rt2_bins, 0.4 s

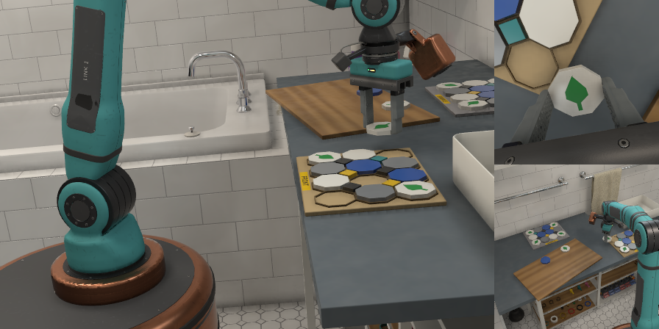R 586 -370 53, 0 1 -100, -39 92 0, 57. Camera 16 -1504 415, 24 92 -32, 95 -29 -9

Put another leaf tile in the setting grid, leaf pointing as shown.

0 123 94 121 129 130 139 146
